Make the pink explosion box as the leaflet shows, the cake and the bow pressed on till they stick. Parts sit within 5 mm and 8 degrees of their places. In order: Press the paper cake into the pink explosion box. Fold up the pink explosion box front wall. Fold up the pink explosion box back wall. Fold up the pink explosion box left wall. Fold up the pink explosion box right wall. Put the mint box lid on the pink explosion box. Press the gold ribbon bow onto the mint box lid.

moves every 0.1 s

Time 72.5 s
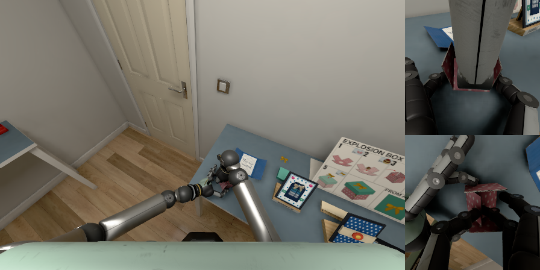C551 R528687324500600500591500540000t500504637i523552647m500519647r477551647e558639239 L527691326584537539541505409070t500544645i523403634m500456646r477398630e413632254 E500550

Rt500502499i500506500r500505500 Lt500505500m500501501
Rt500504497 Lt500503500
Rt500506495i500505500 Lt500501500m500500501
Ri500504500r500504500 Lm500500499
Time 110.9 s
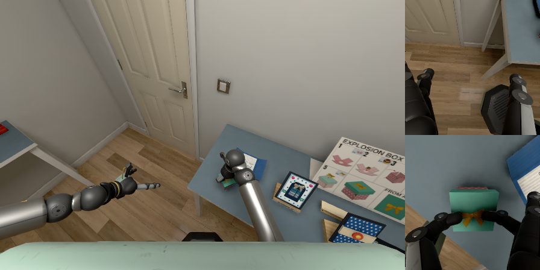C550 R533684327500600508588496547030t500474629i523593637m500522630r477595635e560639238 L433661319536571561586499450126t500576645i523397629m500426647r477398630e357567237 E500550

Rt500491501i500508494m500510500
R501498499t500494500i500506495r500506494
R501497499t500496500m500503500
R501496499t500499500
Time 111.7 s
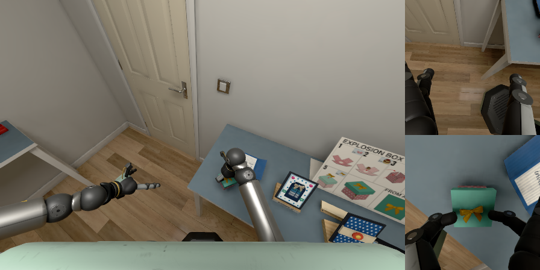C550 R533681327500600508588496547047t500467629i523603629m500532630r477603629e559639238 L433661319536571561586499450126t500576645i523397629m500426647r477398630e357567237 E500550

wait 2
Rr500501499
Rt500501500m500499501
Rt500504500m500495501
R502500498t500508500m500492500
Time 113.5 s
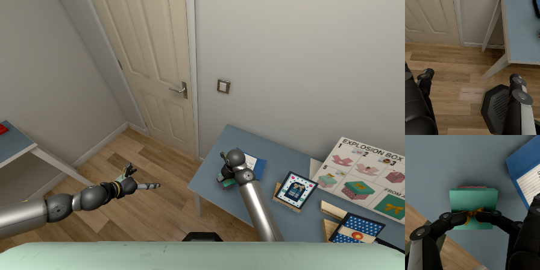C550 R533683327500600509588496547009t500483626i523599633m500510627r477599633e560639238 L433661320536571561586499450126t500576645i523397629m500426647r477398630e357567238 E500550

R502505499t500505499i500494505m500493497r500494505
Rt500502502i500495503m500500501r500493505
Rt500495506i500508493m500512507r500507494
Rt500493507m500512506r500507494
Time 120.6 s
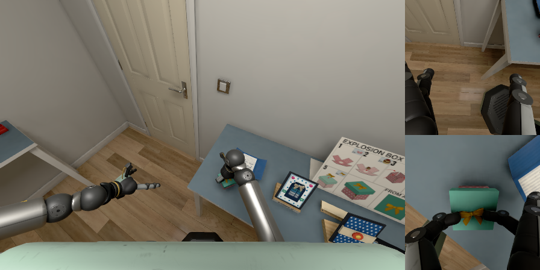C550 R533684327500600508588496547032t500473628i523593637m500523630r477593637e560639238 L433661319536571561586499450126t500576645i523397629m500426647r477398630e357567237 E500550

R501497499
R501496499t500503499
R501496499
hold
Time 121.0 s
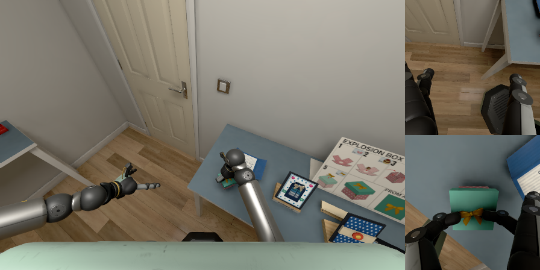C550 R533682327500600508588496547032t500473629i523591639m500522630r477589639e559639238 L433661319536571561586499450126t500576645i523397629m500426647r477398630e357567237 E500550

hold
R501501499
R501503499
R501504499
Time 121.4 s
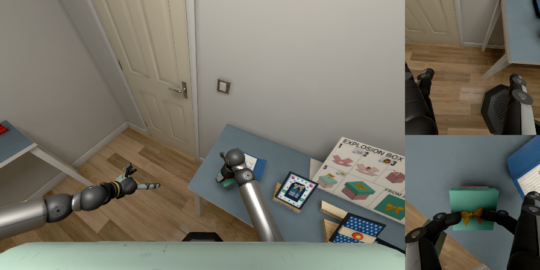C550 R533683327500600508588496547031t500473629i523591639m500522630r477589639e560639238 L433661319536571561586499450126t500576645i523397629m500426647r477398630e357567237 E500550

R501504499
R502503500
R503502500
R503501500
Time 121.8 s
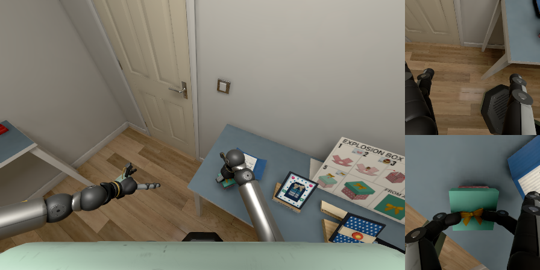C550 R533684327500600508588496547031t500473628i523591639m500522630r477589639e560639238 L433661320536571561586499450126t500576645i523397629m500426647r477398630e357567237 E500550

R502500499
hold
hold
hold
R501502499
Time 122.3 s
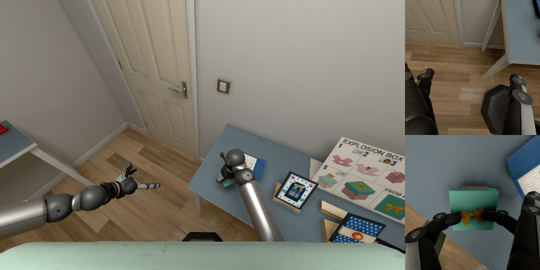C550 R533684327500600508588496547031t500473628i523591639m500522630r477589639e560639238 L433661320536571561586499450126t500576645i523397629m500426647r477398630e357567237 E500550

R501504499
R501506499
R502506499
R503506500
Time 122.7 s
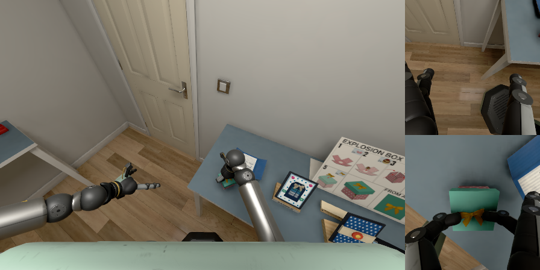C550 R533684328500600508588496547031t500473627i523591639m500523629r477589639e560639238 L433661320536571561586499450126t500576645i523397629m500426647r477398630e357567238 E500550

hold
R504506500
hold
R504505500
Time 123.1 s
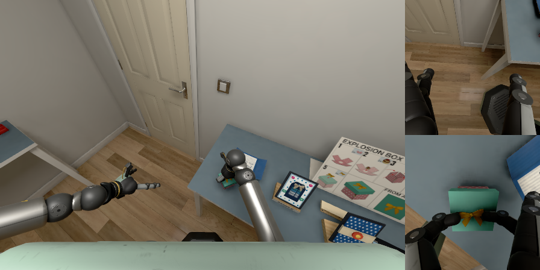C550 R534684328500600508588496548031t500473627i523591639m500522629r477589639e560639238 L433661320536571561586499450126t500576645i523397629m500426647r477398630e357567238 E500550

hold
R503502499
R502499499
R502499499
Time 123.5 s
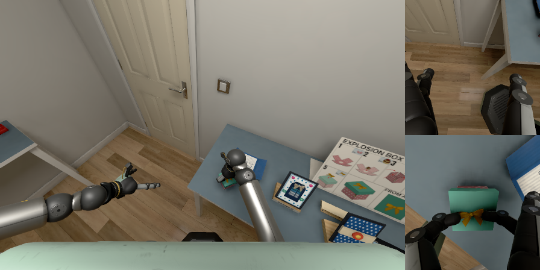C550 R534684327500600508588496547031t500473628i523591639m500522630r477589639e560639238 L433661320536571561586499450126t500576645i523397629m500426647r477398630e357567237 E500550

hold
hold
hold
Rt500501500i500502499m500498500
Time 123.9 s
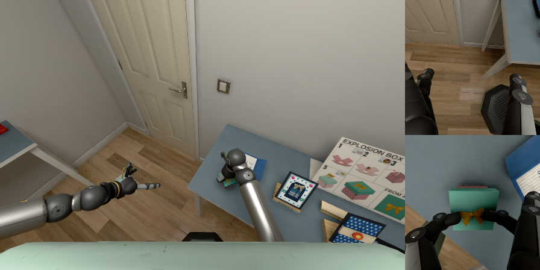C550 R534684327500600508588496547031t500473628i523591639m500522630r477589639e560639238 L433661319536571561586499450126t500576645i523397629m500426647r477398630e357567237 E500550

Rt500499500i500501500m500499500
Rm500501500
hold
Rt500498500m500502500
Rm500502500
Rt500493500m500507500r500501499
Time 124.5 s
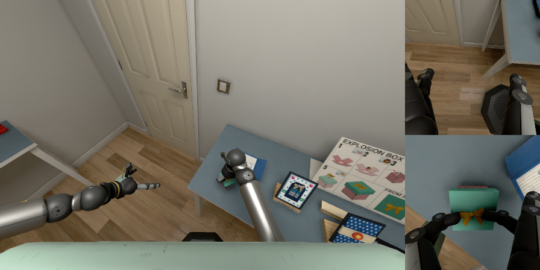C550 R534684327500600508588496547033t500472628i523590639m500523630r477589639e560639238 L433661319536571561586499450126t500576645i523397629m500426647r477398630e357567237 E500550

Rt500494501i500507495m500511500r500507495
Rt500496501i500509493m500511501r500510493
Rm500504501r500509494
Ri500507494r500507495
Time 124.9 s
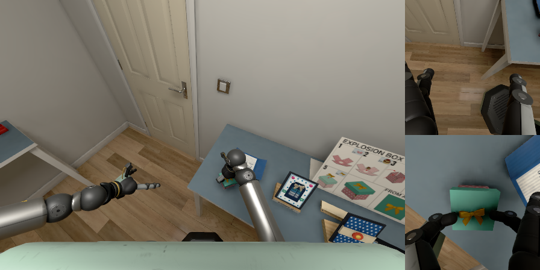C550 R534684327500600508588496547049t500467628i523596635m500534631r477598633e560639238 L433661319536571561586499450126t500576645i523397629m500426647r477398630e357567237 E500550

R501499499i500504497m500498500r500504497
R501497499i500504497r500502498
R501495499i500504496
R501492499
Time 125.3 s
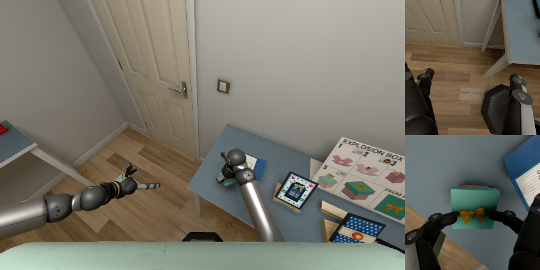C550 R534683327500600508588496547048t500466629i523600632m500532631r477602630e560639238 L433661319536571561586499450126t500576645i523397629m500426647r477398630e357567237 E500550

R501487499i500504497
R501481498503500500500
R502476497507500500500i500503497
R504470492511500499500
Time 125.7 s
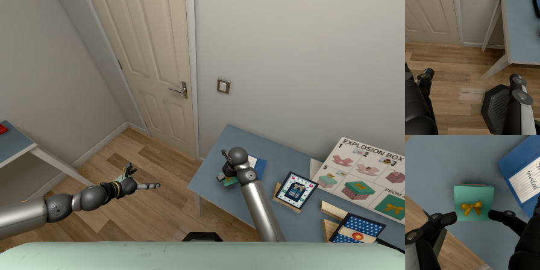C551 R534675327500599513588494547048t500466629i523602629m500532631r477602629e561639236 L433661319536571561586499450126t500576645i523397629m500426647r477398630e357566237 E500550

R507464487514499499500e523499478
R510464484515499500500e526497474
R512468483514500501500
R510476485511500501500
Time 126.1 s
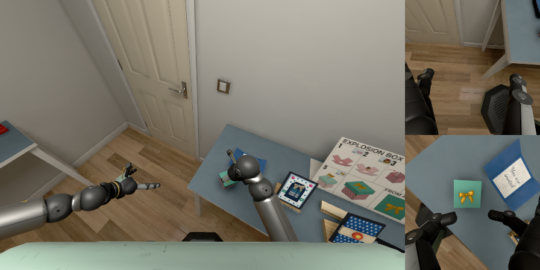C550 R538660321500594534588483545048t500466629i523602629m500532631r477602629e573638226 L433661320536571561586499450126t500576645i523397629m500426647r477398630e357567237 E500550

R506487491509500500500
R503495496506500500500
hold
hold
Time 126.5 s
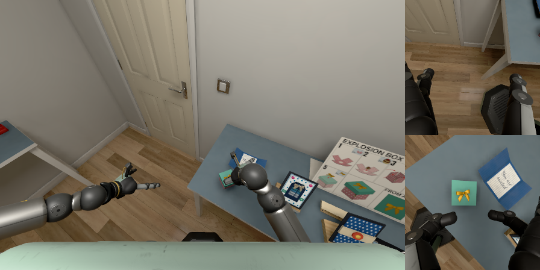C550 R539656319500591542588480543048t500466629i523603629m500532631r477602629e582635223 L432661320536571561586499450126t500576645i523397629m500426647r477398630e356567237 E500550

hold
R501499498
hold
hold
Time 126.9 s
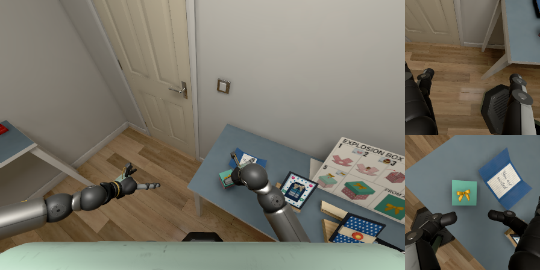C550 R539656319500591542588480543048t500466629i523603629m500532631r477602629e582635222 L432661320536571561586499450126t500576645i523397629m500426647r477398630e357567237 E500550

hold
hold
hold
hold
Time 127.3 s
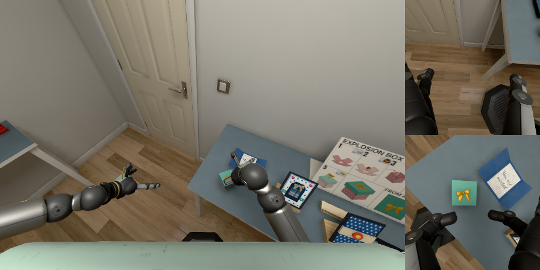C550 R539656319500591542588480543048t500466629i523603629m500532631r477602629e582635222 L432661320536571561586499450126t500576645i523397629m500426647r477398630e356567237 E500550

hold
hold
hold
hold
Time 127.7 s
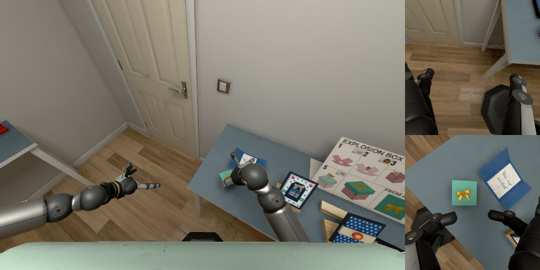C550 R539656319500591542588480543048t500466629i523603629m500532631r477602629e582635222 L432661320536571561586499450126t500576645i523397629m500426647r477398630e356567237 E500550

done
